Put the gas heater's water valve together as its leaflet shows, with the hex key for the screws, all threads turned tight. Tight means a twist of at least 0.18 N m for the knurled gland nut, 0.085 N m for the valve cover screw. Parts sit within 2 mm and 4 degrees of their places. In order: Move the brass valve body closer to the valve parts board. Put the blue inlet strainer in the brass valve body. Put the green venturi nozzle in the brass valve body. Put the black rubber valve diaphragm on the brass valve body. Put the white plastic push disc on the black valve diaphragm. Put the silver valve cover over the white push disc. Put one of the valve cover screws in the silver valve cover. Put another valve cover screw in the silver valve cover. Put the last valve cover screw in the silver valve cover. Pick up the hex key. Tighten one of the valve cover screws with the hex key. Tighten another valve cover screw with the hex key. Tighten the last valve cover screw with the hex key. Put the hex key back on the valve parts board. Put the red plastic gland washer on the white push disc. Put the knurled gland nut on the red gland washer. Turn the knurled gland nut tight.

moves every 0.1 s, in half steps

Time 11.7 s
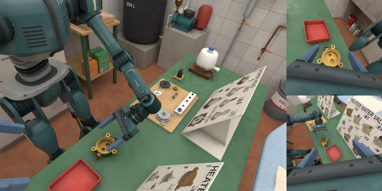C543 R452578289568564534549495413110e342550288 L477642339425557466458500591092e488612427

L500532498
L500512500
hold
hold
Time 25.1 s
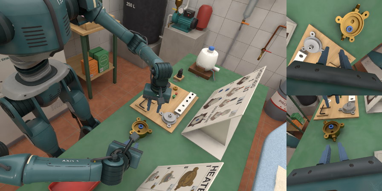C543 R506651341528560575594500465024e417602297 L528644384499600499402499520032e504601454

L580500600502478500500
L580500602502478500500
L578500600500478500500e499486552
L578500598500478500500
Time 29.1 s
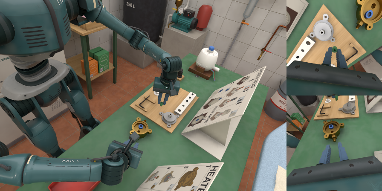C543 R506651341528560575594500465024e417602297 L535644392499600500401499515016e504599461

L429500408500518500500
L429500408500520500500
L429500408498520500500
L433504412498518500500e484510429
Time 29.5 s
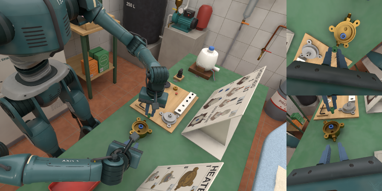C543 R506651341528560575594500465024e417602297 L520644372499600499404499528016e503601447

L442514423500516500500e480512435
L453526441500512500500
L474538465500508500500
L489542489
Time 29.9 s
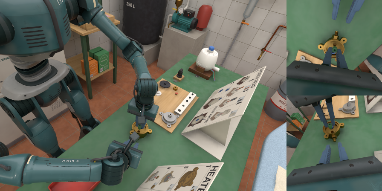C543 R506651341528560575594500465024e417602297 L511650362499600500407499536016e499603435

L498530498
hold
hold
hold
L502504502
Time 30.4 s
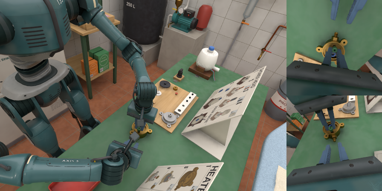C543 R506651341528560575594500465024e417602297 L511653362499600500407499536016e498604435

L502508500
L500510500
L500508500
L500506500
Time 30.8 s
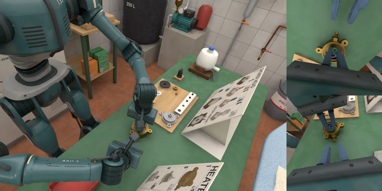C543 R506651341528560575594500465024e417602297 L511655362499600500407499536016e498605435

hold
hold
hold
L500508500
L500514500
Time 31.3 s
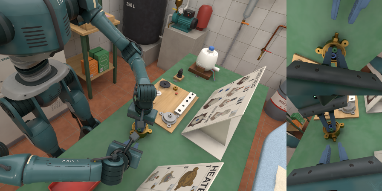C543 R506651341528560575594500465024e417602297 L511655362499600500407499536016e498605435

L500512500
L500504500498500500510
L500502502500500500504
L500502502
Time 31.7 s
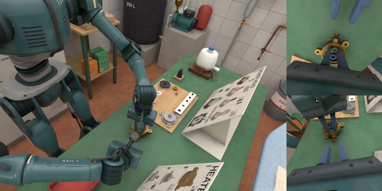C543 R506651341528560575594500465024e417602297 L511657362499600499407499536023e498605436

hold
hold
hold
L500480500
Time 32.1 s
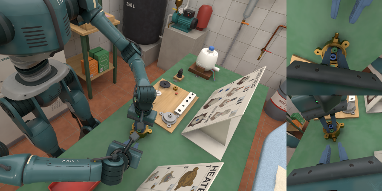C543 R506651341528560575594500465024e417602297 L511657362499600500407499536020e498605436

R500502502 L500456500498498500510
R505510514 L504426508490492497500
R509520526 L509412524484486495500e515494547
R514526533 L525432561476480493500e509506592
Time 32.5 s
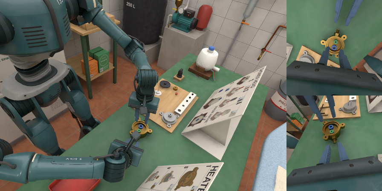C543 R508653344528560575594500465024e419603298 L513641365502600491404504529030e501603441

R514526531 L541466594470476494500e497516634
R512524529 L552490613466474494500e481514659
R509520526 L553498617464474494500e465506662
R505512514 L552500615464474496500e453494659
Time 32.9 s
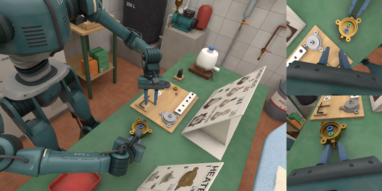C543 R510658350528560575594500465024e422605303 L524639389510594467401513508030e497605471

R500504504500500500476 L552502615464476498500
R500500500 L552502615464476498500
L550502615464476500500
L550502615462478502500
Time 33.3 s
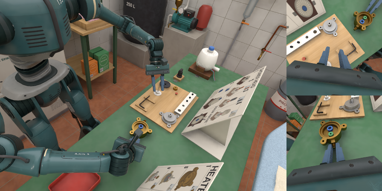C543 R510658350528560575594500465012e422606303 L535639413518582446402513487030e485598502

L552500615460480502500e439436590
L552500613460480502500e444450565
L550504609462482504500e448480541
L546516598468484506500e455520515
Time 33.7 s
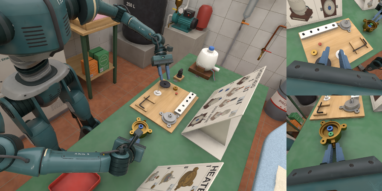C543 R510658350528560575594500465012e422605303 L546639436525566429405504471030e473588517

L534530576474488505500e464548494
L518544543484494503500e479548483
L505550514
L500534498
